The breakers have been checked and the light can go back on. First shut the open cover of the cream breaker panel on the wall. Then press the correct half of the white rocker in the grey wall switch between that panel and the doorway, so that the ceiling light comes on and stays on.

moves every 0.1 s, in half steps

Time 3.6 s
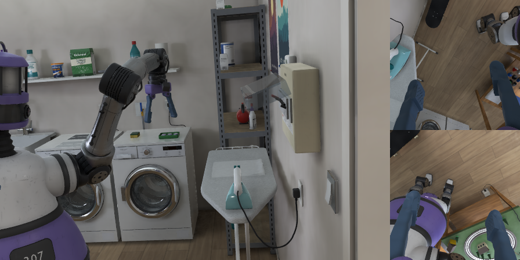C513 R382569441500600500424500435100e303531441 L462569622500600500423500436100e443528545

hold
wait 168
L510494493499496498460
L523484484497492495460
L542470472495486489460
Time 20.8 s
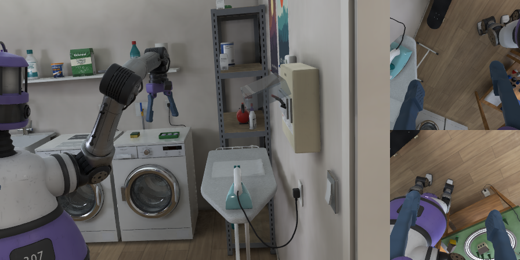C513 R382569441500600500424500435100e303531441 L464568621502600499425501433100e444528545

L560458464492480484500
L570452457490476480460e487496495
L574448452489476478460e470486497
L574444450489476478460e464482500
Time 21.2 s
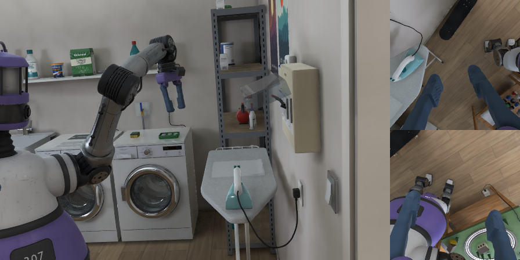C513 R382569441500600500424500435100e303531441 L479557612516599495438506422031e442528544

L574444452489474478469e475488499
L579448452491474478500e478490500
L581450451489474478500e487494497
L581450451488474477500e504504494
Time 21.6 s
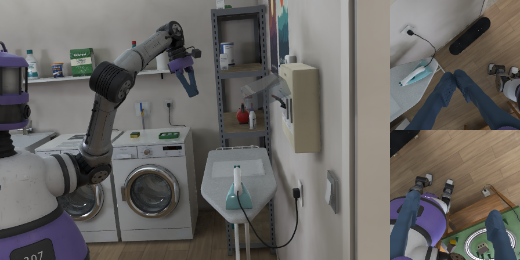C513 R382569441500600500424500435100e303531441 L496545601532594493456508411000e438526543

L582454453489474478500e513510491
L586460453491474478500e518514491
L589466454491474478500e520516490
L590474456489474478500
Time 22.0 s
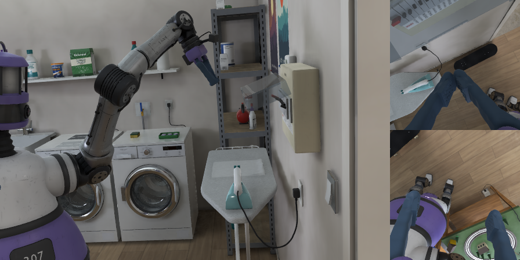C513 R382569441500600500424500435100e303531441 L514536590548588494476507403000e442529542

L591480459488474477500
L591496464491474478500
L583508470492478479500
L561516483495484485500e527530482
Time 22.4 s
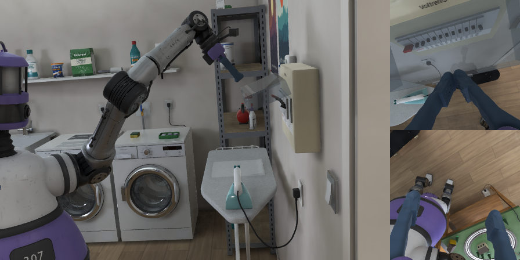C513 R382569441500600500424500435100e303531441 L533535582561579498495502400000e448534539

L535518494496490491500
L516510501497494495500
hold
L498500501
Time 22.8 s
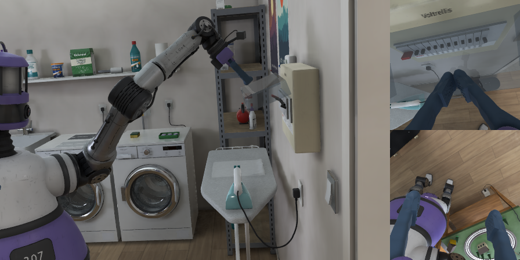C513 R382569441500600500424500435100e303531441 L538537581565576500500500400000e451537537

hold
hold
hold
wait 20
L505512497
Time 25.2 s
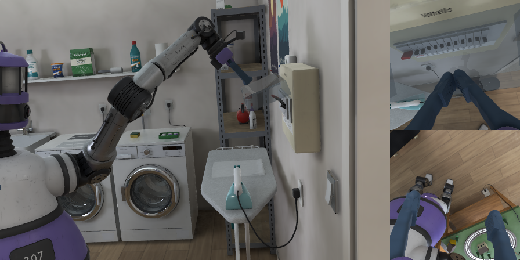C513 R382569441500600500424500435100e303531441 L538537581565576500500500400000e451537537

L511526495
L511536495500500496500
L507544496501500488500
L505552497500500482500
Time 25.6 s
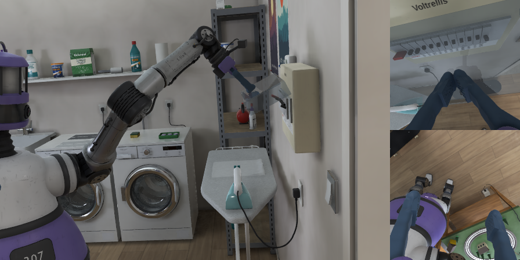C513 R382569441500600500424500435100e303531441 L540544580568573500500500400000e450541532

L508558498499500480500
L515562499500500478500
L524564499501500475500
L530560498501500475500
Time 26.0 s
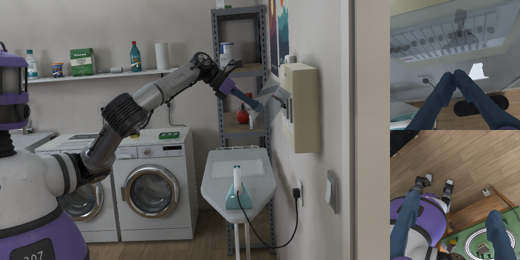C513 R382569441500600500424500435100e303531441 L543558580580561500500500400000e448548523

L534552497499500476500
L532540497501500479500
L529530499501500484500
L524520499501500488500
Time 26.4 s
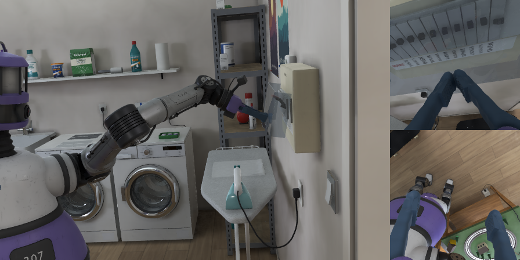C513 R382569441500600500424500435100e303531441 L550567579588547500500500400000e450554520

L521514498500500491500
L517510498499500494500
L515506499500500496500
L509502500
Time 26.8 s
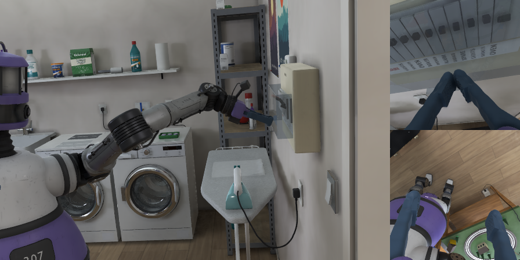C513 R382569441500600500424500435100e303531441 L554569579590543500500500400000e452557519

hold
hold
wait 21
L495504494
L481510485500502500500
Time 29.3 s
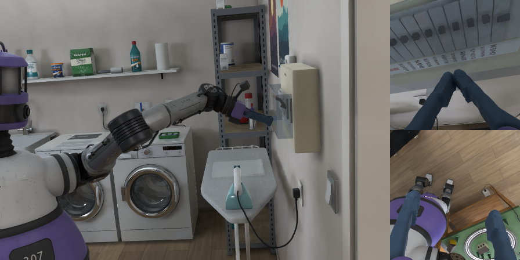C513 R382569441500600500424500435100e303531441 L553570579591542500500500400000e451557519

L464520464500504500500
L453528441500506500500
L461536421500508500500
L476542411500510500500
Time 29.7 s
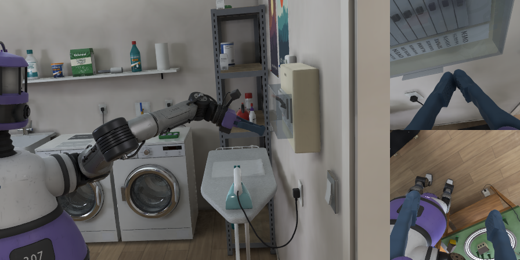C513 R382569441500600500424500435100e303531441 L545576567591542496495500400000e442562510

L490546407501510502500
L496544411499508503500e462554463
L502534423498506501500e492604466
L505528437500506500500e510626475
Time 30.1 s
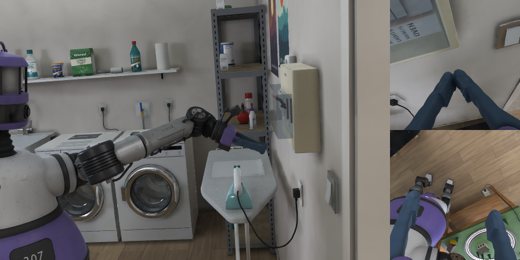C513 R382569441500600500424500435100e303531441 L544584548590542490489500401000e435576502

L507528443500506500500e506612486
Re499502498 L511530437500508500500e504600496
L515536421500508500500e497598499
L523542411499508498500e499594507
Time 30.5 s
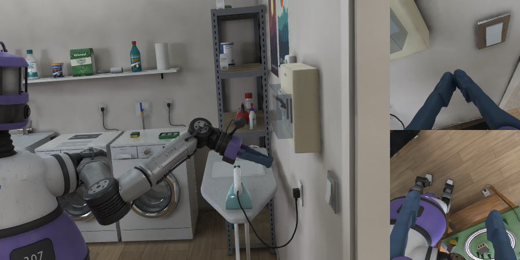C513 R382569441500600500424500435100e303531441 L546592533589543486485500401000e436600500

L528544408499510498500e508590516
L534544412500510500500e515580522
L541542415500510500500e516552519
L549538422499510498500e518522514
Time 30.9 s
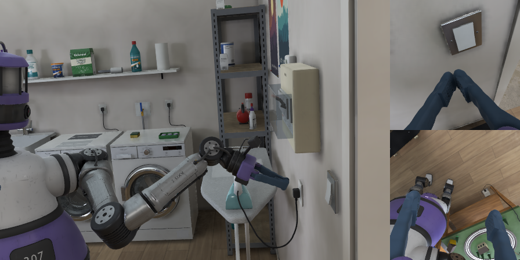C513 R382569441500600500424500435100e303531441 L554601513588543480478500402000e438616504

L556532432499508498500e527504514
L554524451500506500500
L544514476500506500500
L527504491499504498500e518486505
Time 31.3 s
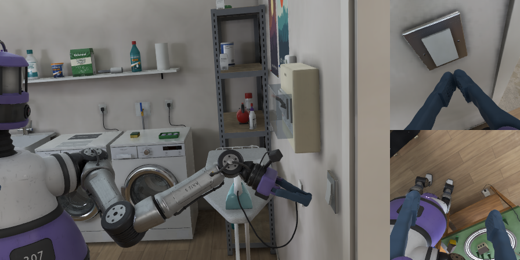C513 R382569441500600500424500435100e303531440 L565607502587543476473500404000e444616507

L511498499
hold
hold
hold
hold
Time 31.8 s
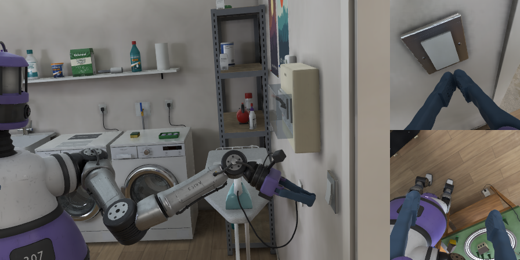C513 R382569441500600500424500435100e303531440 L566607502587542475472500404000e444615507

hold
hold
hold
hold
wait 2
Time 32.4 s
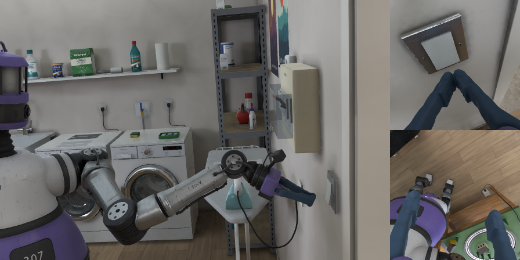C513 R382569441500600500424500435100e303531440 L566607502587542475472500404000e444615507

hold
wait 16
L508502498
L519504497
L525506497
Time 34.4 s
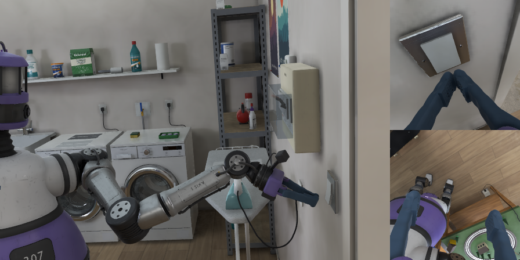C513 R382569441500600500424500435100e303531440 L569608501587542475472500404000e446614507

L527506496
L523504497
L519502497
L514502497
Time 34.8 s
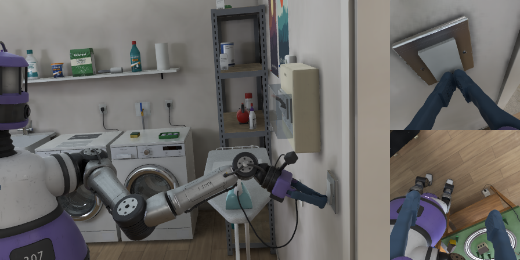C513 R382569441500600500424500435100e303531440 L574609501587542475472500404000e450613509

L513502498
hold
L506502499
hold
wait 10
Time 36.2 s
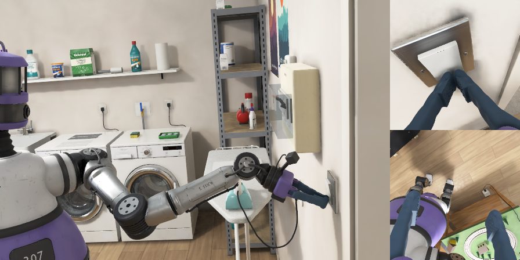C513 R381569441500600500424500435100e303531440 L574609501587542475472500404000e451613510

L494500501
L480498505500500500540
L455492513500500500540
L434482524500500500540
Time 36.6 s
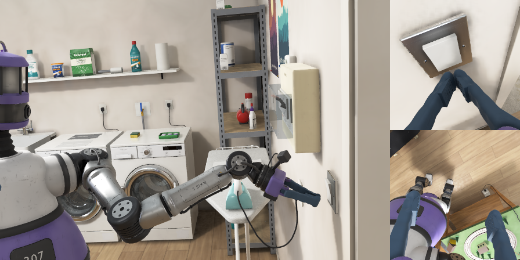C513 R382569441500600500424500435100e303531440 L567607503587542475472500404006e447614508

L424478535500500500540
L426476545500500500540
L434476551501500502540e471516492
L444478550501500502540e488528504
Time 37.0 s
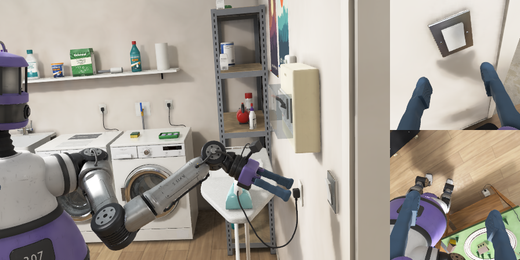C513 R382569441500600500424500435100e303531440 L552602513587542475472500404089e437616504

L461484539500500500524e500528509
L477488525500500500500e504516507
L491494513e504508504
L497498504
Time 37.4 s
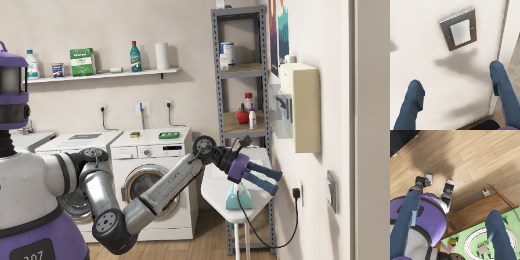C513 R382569441500600500424500435100e303531440 L547600518587542475473500404100e437620505

hold
hold
hold
hold
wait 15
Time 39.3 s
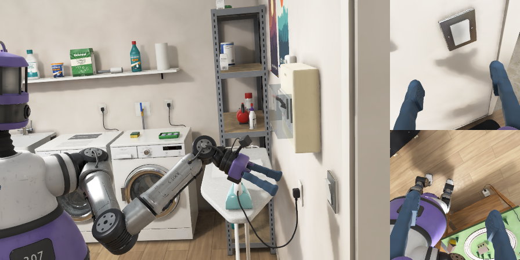C513 R382569441500600500424500435100e303531440 L547600517587542475472500404100e437620505

hold
hold
hold
hold
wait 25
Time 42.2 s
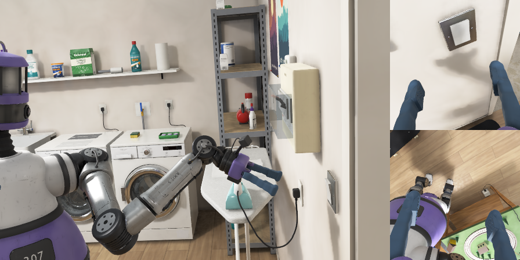C513 R382569441500600500424500435100e303531440 L547600518587542475472500404100e437620505

hold
hold
hold
hold
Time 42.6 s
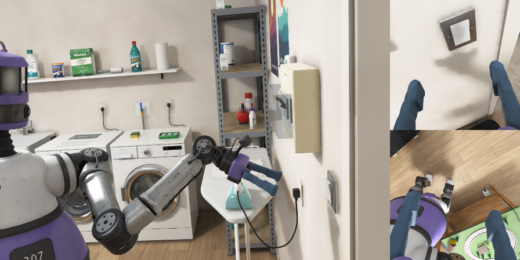C513 R382569441500600500424500435100e303531440 L547600518587542475472500404100e437620505

done
